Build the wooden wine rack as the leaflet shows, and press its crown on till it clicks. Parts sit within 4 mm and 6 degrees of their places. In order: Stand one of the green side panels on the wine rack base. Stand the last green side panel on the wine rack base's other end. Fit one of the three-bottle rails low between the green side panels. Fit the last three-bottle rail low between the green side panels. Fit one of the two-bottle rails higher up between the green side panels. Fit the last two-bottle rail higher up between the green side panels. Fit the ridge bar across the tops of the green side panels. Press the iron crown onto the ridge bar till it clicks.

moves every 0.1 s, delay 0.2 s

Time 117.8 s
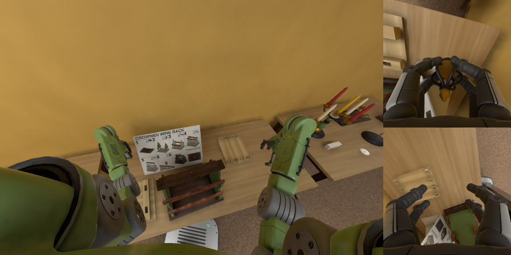C553 R603659325500600500493500400077t519454646i518547647m482546647r482454646e566615260 L396693341505600503458499591013t521513644i518484645m482485645r482516645e436635277

L526454485498504501500
L532457494498504500500
L537461504499504500500t497469479i501548462m501547462r501452463
L541465511499504500500i501548462m501547462r501452463
L543470517499504500500i501548462m501547462r501452463
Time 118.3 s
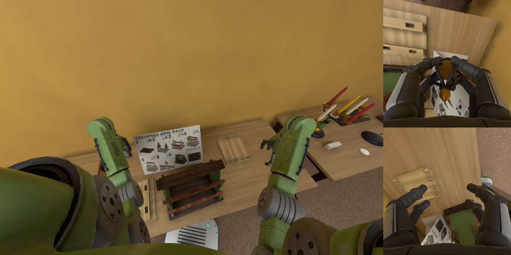C552 R603659326500600500493500400077t519454646i518547647m482546647r482454646e566615261 L408669334503600502464499593013t521513644i518484645m482485645r482516645e443630269

L544474522499504500500i501548463m501547463r501452464
L543476525499504500500i501548462m501547462r501452463
L543476527499504500500i502548462m502547462r502452463
L542477529500504500500i502548462m502547462r502452463
L541478530500503500500i502548462m502547462r502452463
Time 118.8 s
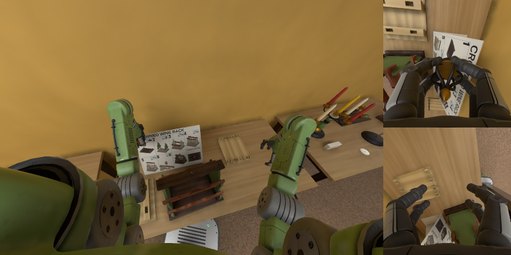C553 R603659325500600500493500400077t519454646i518547647m482546647r482454646e566615260 L429655344501600500470500595013t521513644i518484645m482485645r482516645e447620274

L540478530500503500500t496469480i502548462m502547463r502452463
L539478530501503500500i502548462m502547463r502452463
L536478527501502500500i502548462m502547463r502452463
L532479524i502548462m502547462r502452463
L525484517i502548462m502547462r502452463
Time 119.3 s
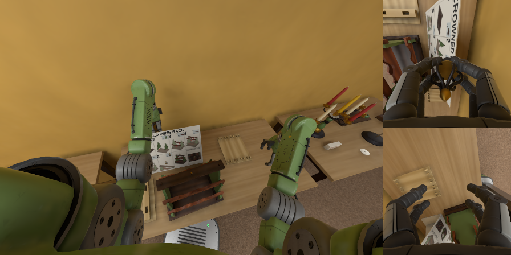C553 R603659325500600500493500400077t519454646i518547647m482546647r482454646e566615260 L453643362500600499476501597013t520513644i518484645m482485645r482516645e453609288

L517488511i502548462m502547463r502452463
L508493504i502548462m502547463r502452463
Li502548462m502547463r502452463
Li502548462m502547462r502452463
L499499499i502548462m502547462r502452463
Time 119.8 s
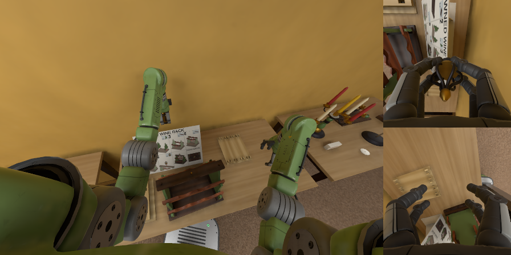C553 R603659325500600500493500400077t519454646i518547647m482546647r482454646e566615260 L463637369500600499477501597013t520513644i518484645m482485645r482516645e457601297

Li502548462m502547462r502452463
Li502548462m503547462r503452463 B494501496
Li503548462m503547462r503452463 B484502489
Li503548462m503547462r503452463 B472503480
Li503548462m503547462r503452463 B462504473
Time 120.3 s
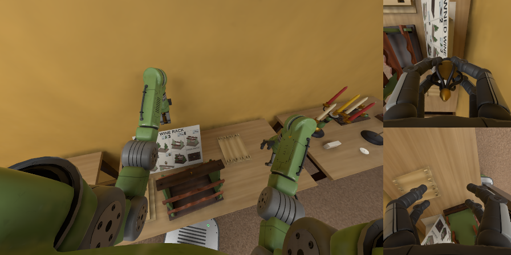C553 R602660324500600499493499400077t519454646i518547647m482546647r482454646e566615259 L463637368500600499477501597013t520513644i518484645m482485645r482516645e457601296

Li503548462m503547462r503452463 B452505466
Li503548462m503547462r503452463 B444506461
Li503548462m503547462r503452463 B439507457
Lt496469480i503548462m503547462r503452463 B436508454
Li503548462m503547462r503452463 B435508453
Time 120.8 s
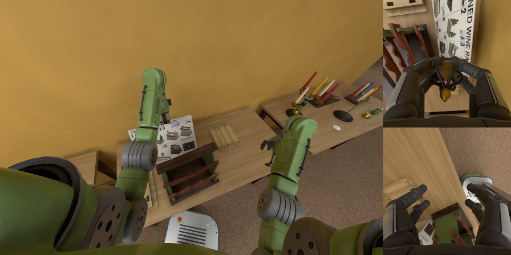C553 R602659324500600500493500400077t519454646i518547647m482546647r482454646e565615258 L463636368500600500477500597013t520513644i518484645m482485645r482516645e457601296

Li503548462m503547462r503452463 B436508453
Li503548462m503547462r503452463 B439508456
Li503548461m503547462r503452463 B444507460
Li503548461m503547462r503452463 B449506464
Li503548461m503547462r503452463 B457505469
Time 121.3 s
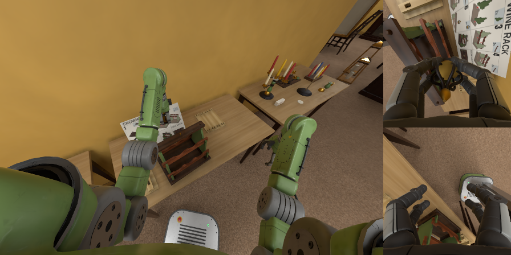C552 R602659326500600500493500400077t519454646i518547647m482546647r482454646e566615261 L463636369500600500477500597013t520514644i518484645m482485645r482516645e457602298

Li503548461m503547462r503452463 B468504477
Li503548461m503547462r504452463 B480502485
Li503548461m504547462r504452463 B491501493
Li504548461m504547462r504452463
Li504548461m504547462r504452463
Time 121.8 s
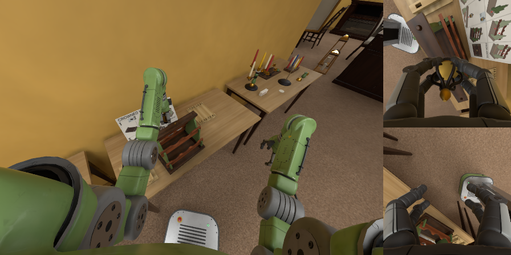C552 R603659327500600500493500400077t519454646i518547647m482546647r482454646e566615263 L463636370500600500477500597013t520514644i518484645m482485645r482516645e458602300

Li504548461m504547462r504452463
Li504548461m504547462r504452463
R499497495 Li504548461m504547462r504452463
Li504548461m504547462r504452463
Li504548461m504547462r504452463
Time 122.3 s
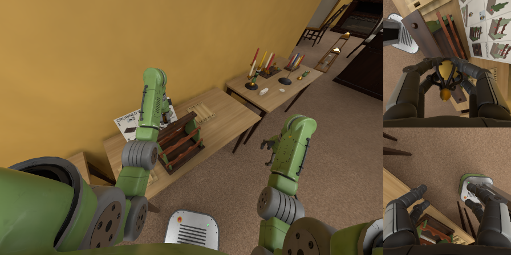C553 R602659325500600499493499400077t519454646i518547647m482546647r482454646e566615259 L463637369500600499477501597013t520514644i518484645m482485645r482516645e457602296

Lt495469481i504548461m504547462r504452463
Li504548461m504547462r504452463
Li504548461m504547462r504452463
L505499499i504548461m504547462r504452463
L512499499500501499500i504548461m504547462r504452463
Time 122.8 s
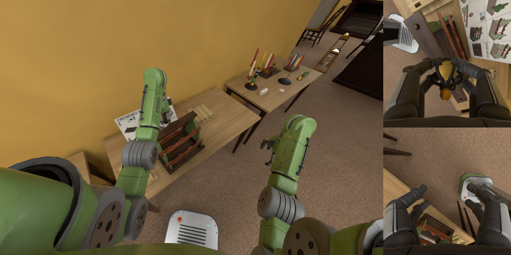C553 R603659325500600500493500400077t519454646i518547647m482546647r482454646e566615260 L463637369500600500477500597014t520514644i518484645m482485645r482516645e457602297

L519498501500505499500i504548461m504547462r504452463e507496505
L523498502500509499500i504548461m504547462r504452463
L521500503500508498500i504548461m504547462r504452463
L516505502499506498500i504548461m504547462r505452463
L508509501i504548461m505547462r505452463
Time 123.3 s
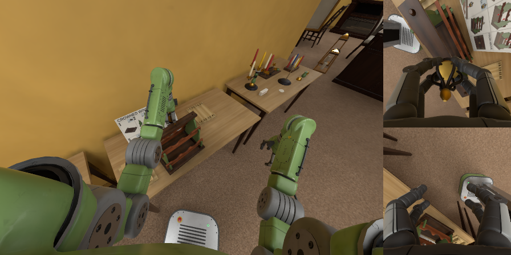C553 R603660325500600500493500400077t519454646i518547647m482546647r482454646e566616260 L472637371502600499485501599014t520514644i518484645m482485645r482516645e460601299

L502513499500501499500i504548461m505547462r505452463
L499510499i505548461m505547462r505452463
L499503498i505548461m505547462r505452463
Li505548461m505547462r505452463
Li505548461m505547462r505452463
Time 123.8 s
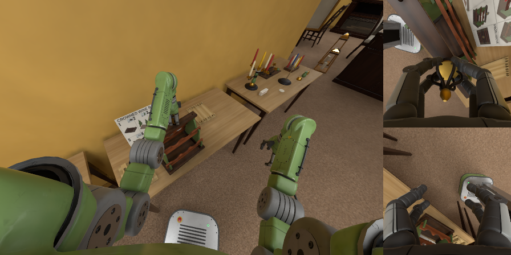C553 R603660325500600500493500400077t519454646i518547647m482546647r482454646e566616260 L475642371503600498489502599014t520514644i518484645m482485645r482516645e462605300

Li505548461m505547462r505452463
Li505548461m505547462r505452463
L499499499i505548461m505547462r505452463
L498499499i505548461m505547462r505452463
Li505548461m505547462r505452463
Li505548461m505547462r505452463
Li505548461m505547462r505452463
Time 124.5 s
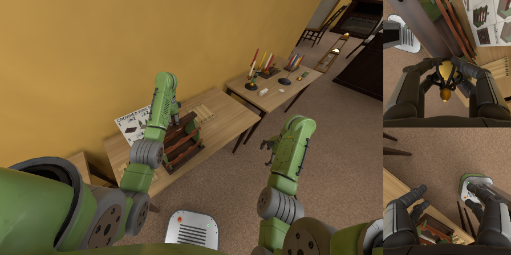C553 R603660325500600500493500400077t519454646i518547647m482546647r482454646e566616260 L475642371503600498489502599014t520514644i518484645m482485645r482516645e461605300

Li505548461m505547462r505452463
Li505548461m505547462r505452463
L500500497500500501500i505548460m505547461r505452462
L500501496i505548460m505547461r505452462
L500502497i505548460m505547461r505452462e501500499
L500502498i505548461m505547462r506452463e500499500
Re501501501 L499501498i505548461m506547462r506452463e500497499
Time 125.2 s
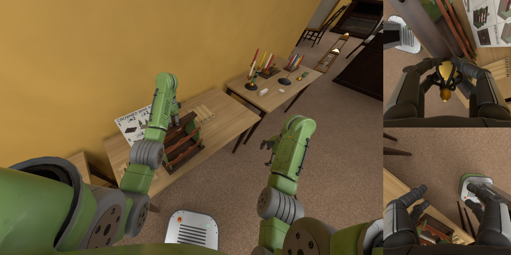C553 R603660325500600500493500400077t519454646i518547647m482546647r482454646e566616260 L475643370502600498489502599014t520514644i518484645m482485645r482516645e462605299

L498501498i505548460m506547461r506452462e499498500
Re501501502 L497500500i505548460m506547461r506452462e499497501
Re501502502 L498500500i506548460m506547461r506452462e500497501
Re501502502 L500500501i506548460m506547461r506452462e501497501
Re501502502 Li506548460m506547461r506452462e501497501
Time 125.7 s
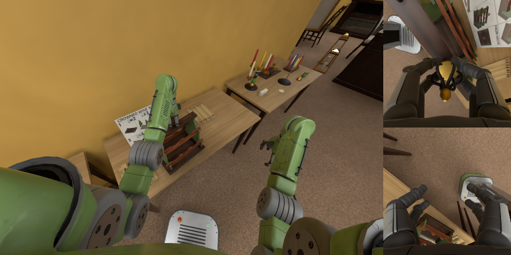C553 R603661325500600500493499400077t519454646i518547647m482546647r482454646e566617260 L474645371503600498489502599014t520514644i518484645m482485645r482516645e461605299

L501501499i506548460m506547461r506452462
L500502498i506548460m506547461r506452462
L499503498i506548460m506547461r506452462
L498504499i506548460m506547461r506452462
L499504499i506548460m506547461r506452462
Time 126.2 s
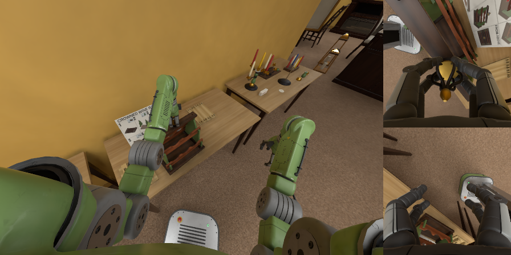C553 R603661325500600500493500400077t519454646i518547647m482546647r482454646e566618260 L475646371502600498489502599014t520514644i518484645m482485645r482516645e461604299

L499504499i506548460m506547461r506452462
L499504499i506548460m506547461r506452462
L499504499i506548460m506547461r506452462
Lt496469480i506548460m506547461r506452462
L499504499i506548461m506547462r506452463
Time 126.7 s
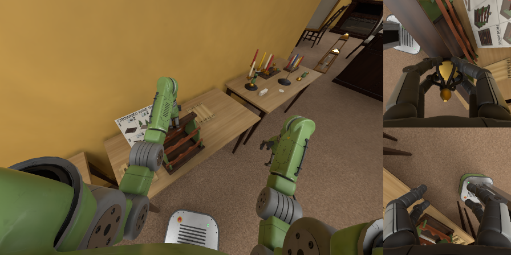C553 R602661325500600500493500400077t519454646i518547647m482546647r482454646e566618261 L475648371503600498489502599014t520514644i518484644m482485645r482516645e461606299

Li506548461m506547462r506452463
Li506548460m506547461r506452462
L499505499i506548460m506547461r506452462
L499507499i506548460m506547461r506452462
L499509499i506548461m506547462r506452463
L499511498i506548461m506547462r507452463
L498514498i506548461m506547462r507452463
L498516499t498467478i500548464m500547463
